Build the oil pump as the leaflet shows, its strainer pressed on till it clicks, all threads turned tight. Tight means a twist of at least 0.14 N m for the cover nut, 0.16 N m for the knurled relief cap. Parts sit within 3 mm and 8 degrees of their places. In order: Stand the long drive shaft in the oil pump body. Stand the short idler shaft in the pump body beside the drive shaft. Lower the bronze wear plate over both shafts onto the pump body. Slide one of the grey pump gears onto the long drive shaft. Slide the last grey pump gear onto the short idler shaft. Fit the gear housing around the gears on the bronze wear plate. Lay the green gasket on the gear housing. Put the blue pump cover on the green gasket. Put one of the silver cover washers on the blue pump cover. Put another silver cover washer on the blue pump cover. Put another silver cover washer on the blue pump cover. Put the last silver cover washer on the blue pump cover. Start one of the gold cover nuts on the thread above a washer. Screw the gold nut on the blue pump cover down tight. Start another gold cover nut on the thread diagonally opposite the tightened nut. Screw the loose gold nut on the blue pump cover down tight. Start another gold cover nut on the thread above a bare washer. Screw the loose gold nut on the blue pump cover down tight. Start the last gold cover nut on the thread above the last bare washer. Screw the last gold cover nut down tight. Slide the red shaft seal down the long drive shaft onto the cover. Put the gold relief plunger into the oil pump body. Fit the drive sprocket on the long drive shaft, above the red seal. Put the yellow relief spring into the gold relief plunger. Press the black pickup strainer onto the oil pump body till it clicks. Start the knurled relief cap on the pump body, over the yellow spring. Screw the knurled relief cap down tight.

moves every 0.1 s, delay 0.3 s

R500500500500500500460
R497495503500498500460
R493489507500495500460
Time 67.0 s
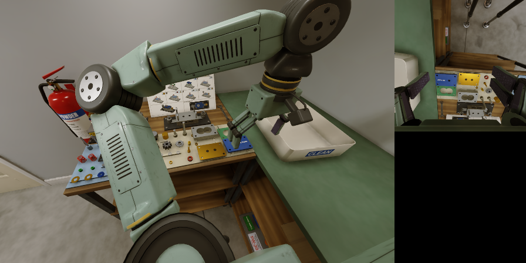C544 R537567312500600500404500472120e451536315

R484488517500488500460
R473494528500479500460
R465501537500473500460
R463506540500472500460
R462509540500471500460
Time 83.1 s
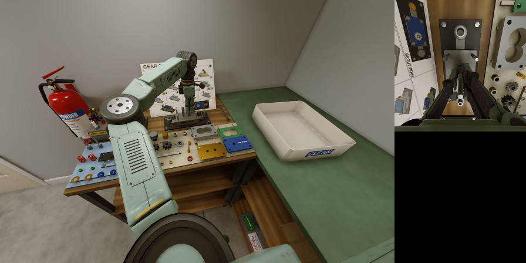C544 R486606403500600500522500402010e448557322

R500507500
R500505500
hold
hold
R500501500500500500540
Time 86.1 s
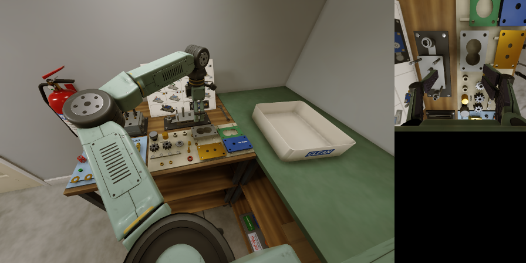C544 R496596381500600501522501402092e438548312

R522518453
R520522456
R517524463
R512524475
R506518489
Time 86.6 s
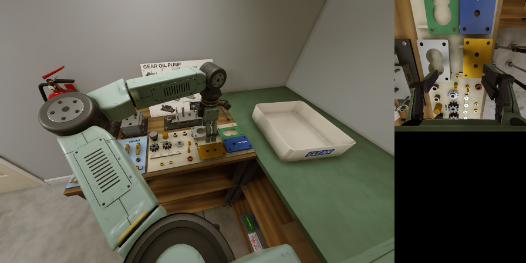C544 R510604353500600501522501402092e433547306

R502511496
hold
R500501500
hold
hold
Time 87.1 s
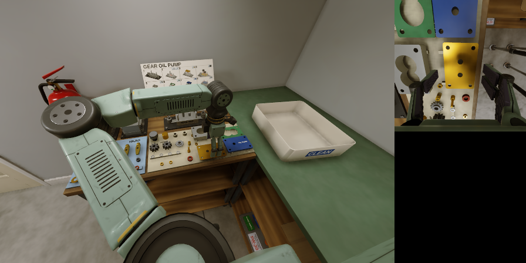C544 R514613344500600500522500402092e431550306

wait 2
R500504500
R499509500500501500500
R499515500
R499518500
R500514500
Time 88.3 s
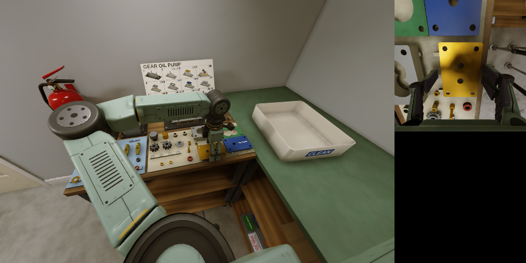C544 R513621344500600500521500402092e431553307

hold
hold
hold
hold
hold
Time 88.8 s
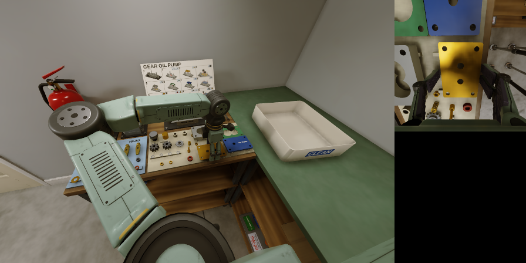C544 R513621344500600500521500402085e431553308

R500500500500500500496
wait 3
R500499500
R499492502
R497483505
R492474516
R485468527
R480468536
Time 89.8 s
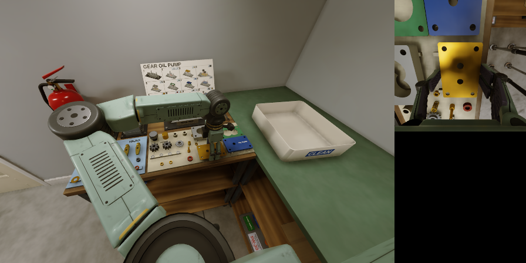C544 R513621344500600500521500402080e431553307

R478472541
R477476543
R476477545
R475479546501499501500
R475482545
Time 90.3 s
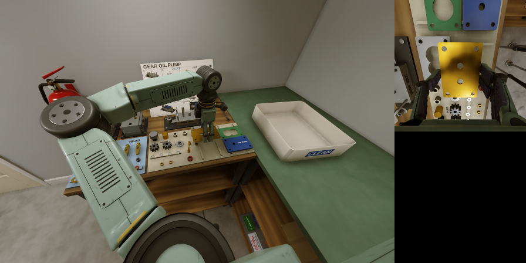C544 R505605359501600499521499402080e432549307

R474484546
R474488547
R475494546
R478500542501499500500
R485507529
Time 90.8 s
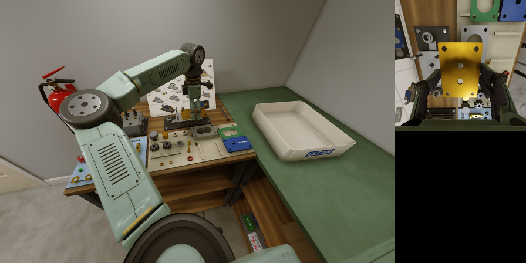C544 R491594384500600499522499402080e439548312

R493512514502500501500
R497509505
R499504502
hold
hold
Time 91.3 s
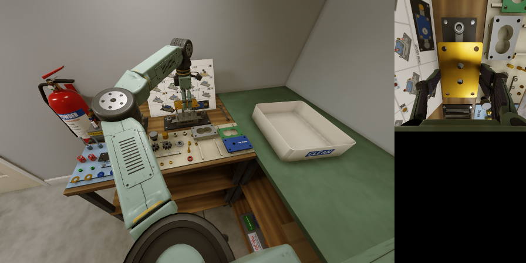C544 R482595401501600499523499403080e447551320

hold
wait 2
R500501499
R500504499
R500506500
R500508500
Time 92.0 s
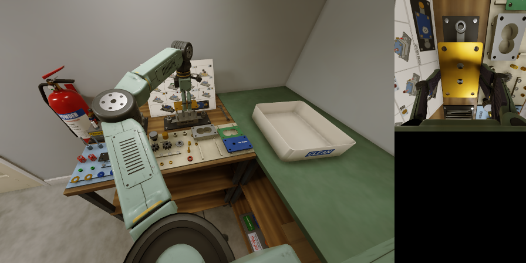C544 R482597402500600500522500403080e447552320

R500513500
R500519500
R500522500
R500521500
R500521500
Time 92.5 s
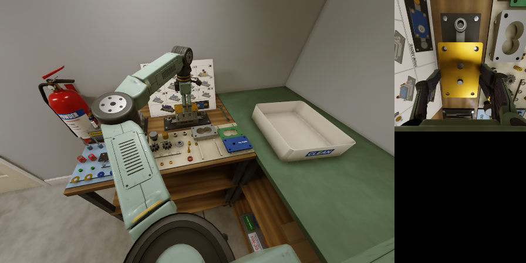C544 R482601402500600500522501403080e446554320

R500520500
R500514500
R500507499
hold
R500501500
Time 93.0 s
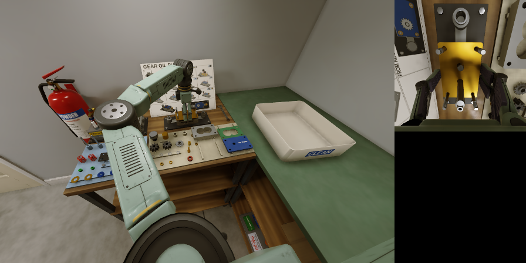C544 R482613402500600500522500403080e443559320

hold
hold
R500502500499500500510
R500502500499500500506
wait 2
R500495500
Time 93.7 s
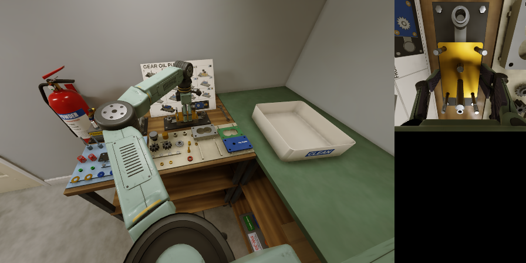C544 R482615402500600500522500402080e443560320

R500488500
R499477498
R498466496501499500500
R494463486500496500500
R488469471500491500500
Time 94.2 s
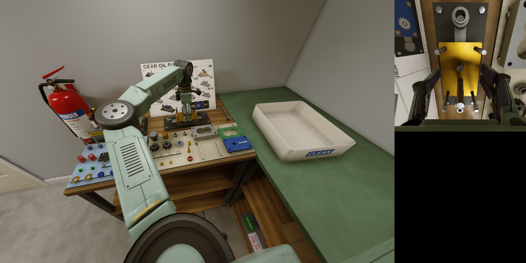C544 R482613402500600500522500402086e444560320

R483480460500488500500
R480488455500486500500
R480496453499486500500
R480501451499486499500
R480506452499486499500
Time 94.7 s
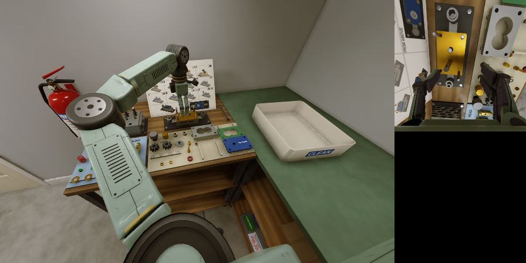C544 R477597391500600501533501406086e436550311

R480510452499485500500
R481515455499486500500
R483520459499488499500
R487521469499491499500
R493518484499495500500
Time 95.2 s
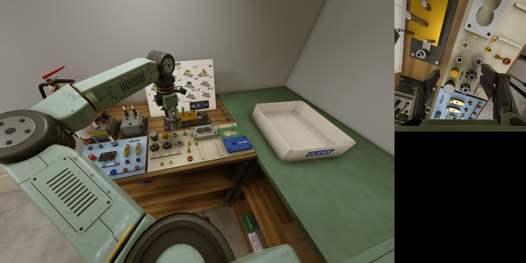C544 R466598365500600501557501418086e419547288

R498513494499498500500
R500508498
hold
hold
hold
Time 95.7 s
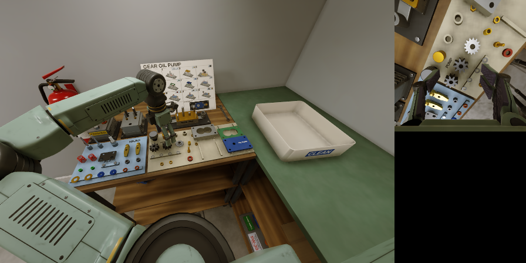C544 R461607352500600501568501426086e412550275

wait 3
R500504500500500500465
R500508500
R500509500
R500508500
R500508500
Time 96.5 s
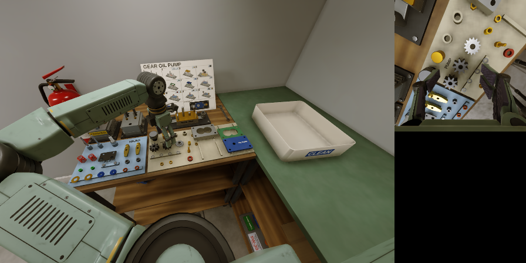C544 R461609352500600500568500426084e412550276

R500508500
R500508500
R500508500
R500508500
R500508500
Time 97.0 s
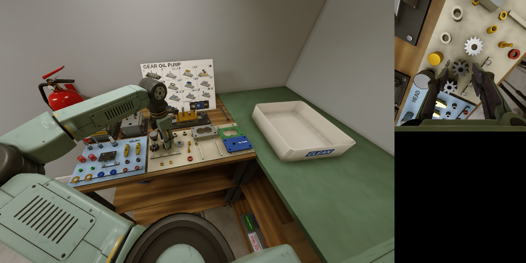C544 R461614352500600500568500426051e411552276

R500507500
R500506500
hold
R500501500
hold
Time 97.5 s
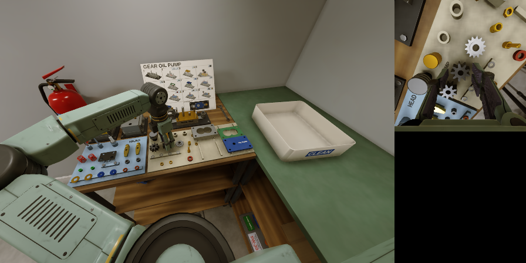C544 R461618352500600500568500426051e411554276

hold
R500500500500500500488
hold
hold
hold
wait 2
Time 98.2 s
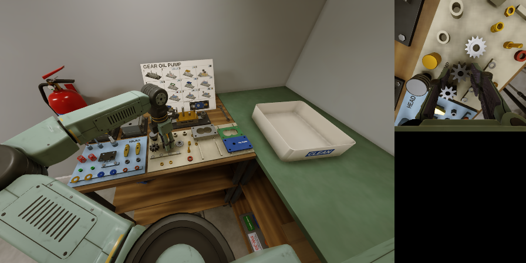C544 R461618352500600500568500426043e411555276

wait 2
R500495501
R501488502
R504478510
R507470522
R511467533499501500500
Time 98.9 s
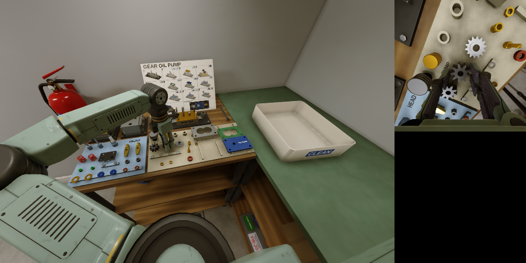C544 R461617352500600500568500426042e411554276

R513469540
R515471543501501501500
R515473545501502501500
R516476547
R516479548501502500500
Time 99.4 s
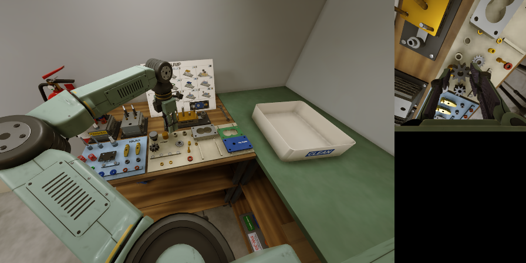C544 R466601367500600499567499426042e418549288

R516482547
R515488546501501500500
R512497538501501501500
R507508521501501501500
R502509509
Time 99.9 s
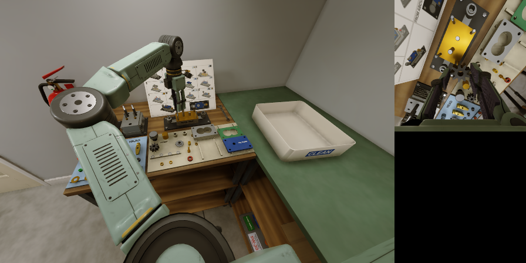C544 R474590392501600499565499424042e436546309

R499506503
hold
R500501500
hold
hold
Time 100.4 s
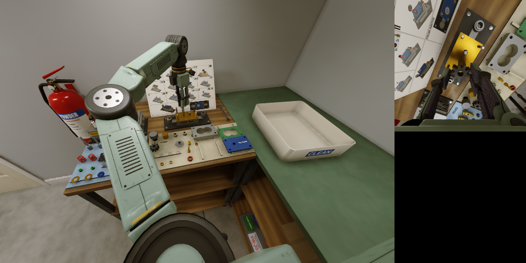C544 R477592401500600500564500423042e446548318

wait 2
R500502500
R500504500
R500506500
R500507500
R500513500
R500518500
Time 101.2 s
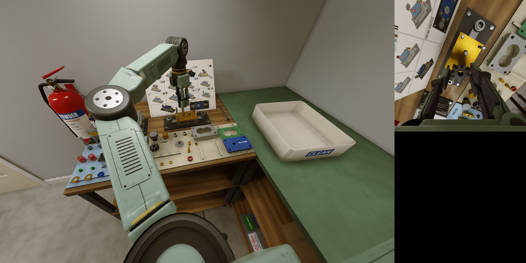C544 R477593401500600500564500423042e446549318

R500521500
R500521500
R500521500
R500520500
R500514499
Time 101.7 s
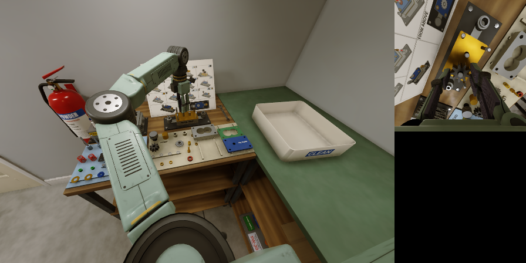C544 R477602401500600500564500423042e444552318

R500507500
hold
hold
hold
hold
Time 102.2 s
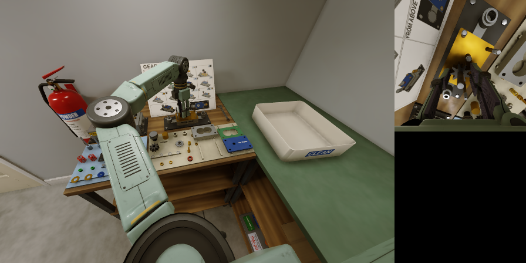C544 R477610401500600500564500423042e442556318

hold
R500501500500500500510
R500501500500500500509
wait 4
R500500500
hold
R500496500
R500489500
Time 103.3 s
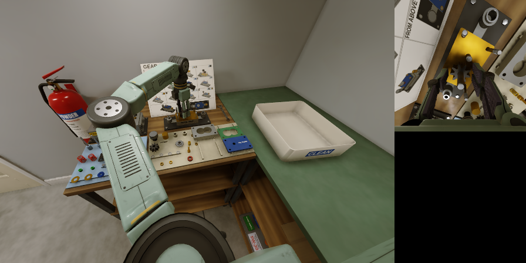C544 R477610401500600500564500423051e442556318

R500480499
R499471498
R494471490
R486477477500499500500
R479486466
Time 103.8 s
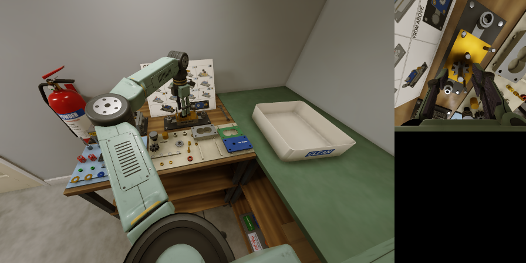C544 R477604401500600500564500423051e443554318

R476493460500499500500
R474499457
R474503456499498499500
R474506457
R474509457499499500500
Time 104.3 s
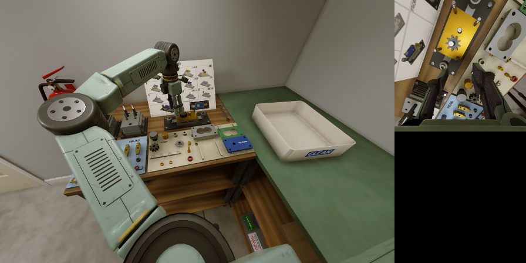C544 R468595385499600501565501424051e432547306

R475511457499499500500
R475514457
R476518460499499499500
R479522466499498500500
R485522474
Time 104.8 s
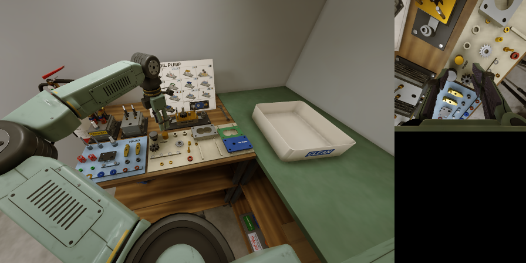C544 R455598364500600501566501425051e416547283

R493518487
R497513495
hold
R499502500
hold
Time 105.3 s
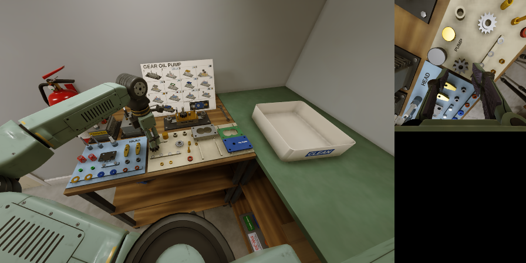C544 R446608349500600501568501427051e408552266

hold
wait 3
R501504500
R502509500
R502515500
R500519500
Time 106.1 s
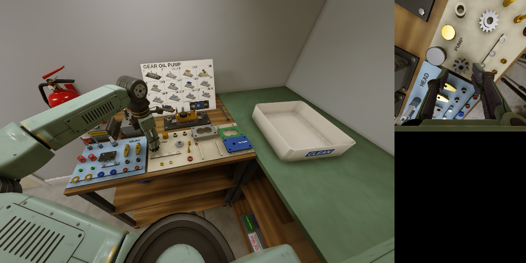C544 R446610348500600500568500427051e408553266

R500515500
R500509500
hold
hold
hold
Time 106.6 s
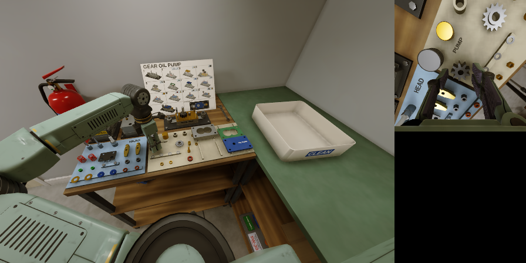C544 R446617348500600500568500427051e407556267

R500500500500500500488
hold
hold
hold
hold
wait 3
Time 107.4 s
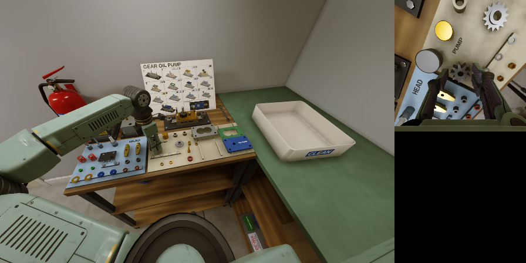C544 R446618348500600500568500427048e407556267

hold
R500500500500500500496
hold
hold
hold
hold
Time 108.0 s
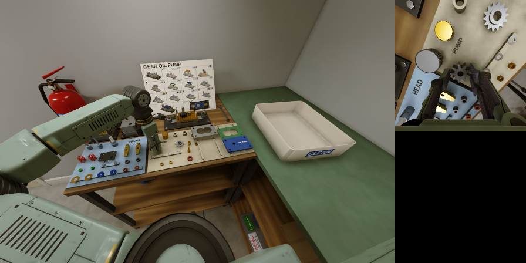C544 R446618348500600500568500427042e407556267

R500496500
R500489500
R502478503500501500500
R507468509500503500500
R513464518500506500500
R520466526500509500500
R524469532500511500500
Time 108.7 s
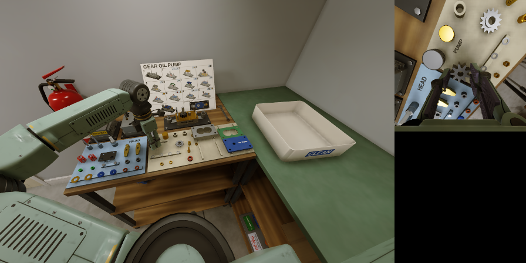C544 R447612349500600500567500426042e408554267

R526473535500512500500
R527476537500513500500
R527480538501513500500
R528482539501513500500
R529485539501513500500
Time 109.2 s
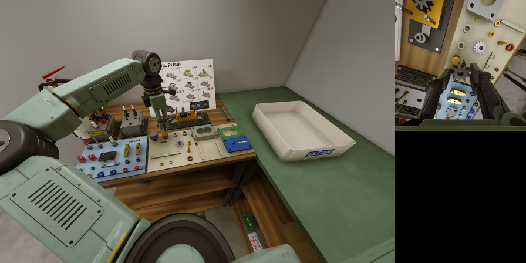C544 R458595365500600499552499415042e416547283

R530488540501513500500
R529493540501514501500
R529499541501514501500
R529509540501513500500
R524521533501511500500
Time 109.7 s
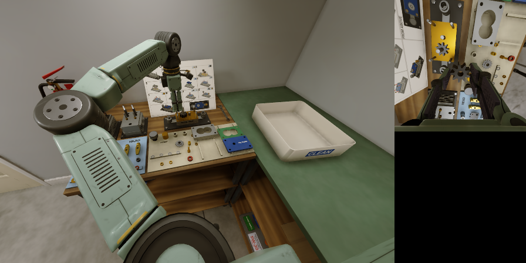C544 R474587386501600499529499404042e432545305

R514533520501507500500
R506534510501503500500
R501527503
R500516501
R499507500
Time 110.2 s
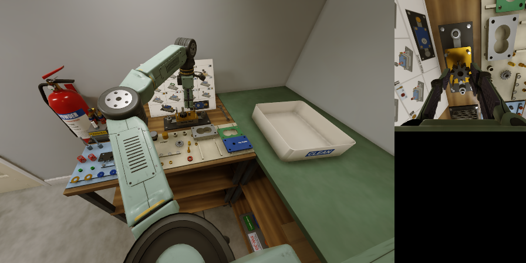C544 R486596402500600499511499401042e450551321

hold
hold
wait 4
R500502499
R500504499
R500506500
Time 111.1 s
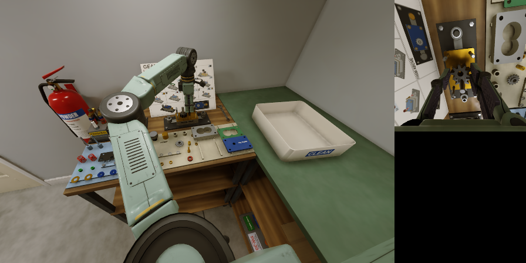C544 R486602403500600500510500401042e449555322

R500507500
R500508500
R500508500
R500508500
R500508500
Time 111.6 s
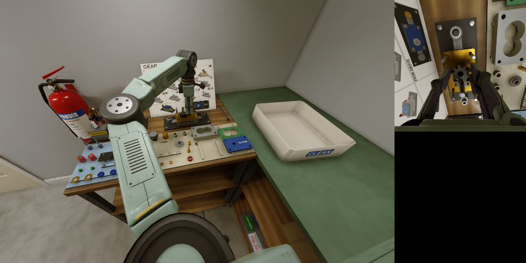C544 R486605403500600500510500401042e448556322

R500506500
R500504500
R500502500
hold
hold
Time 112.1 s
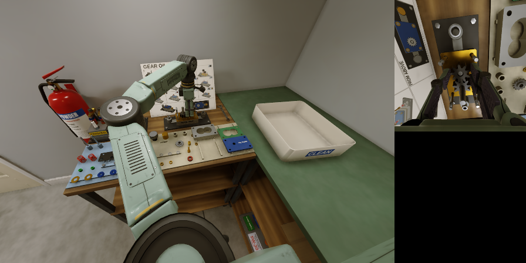C544 R486609403500600500510500401042e447558322

R500501500500500500540
R500501500500500500540
R500501500500500500540
R500500500500500500540
R500500500500500500539
hold
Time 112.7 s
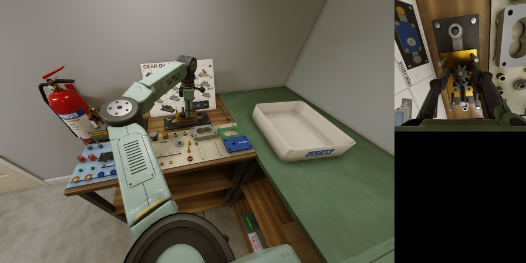C544 R486610403500600500510500401049e447558322

hold
hold
hold
hold
R500496500
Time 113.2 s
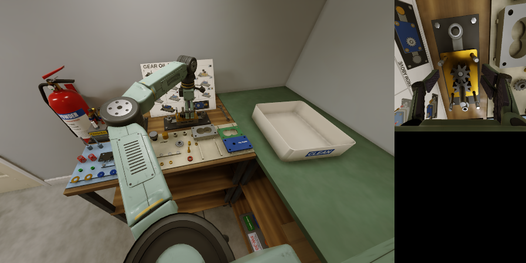C544 R486610403500600500510500401092e447558322

R500489500
R504481495
R510475486500499500500
R517478475500497500500
R522487466500496500500
R526498462499496500500
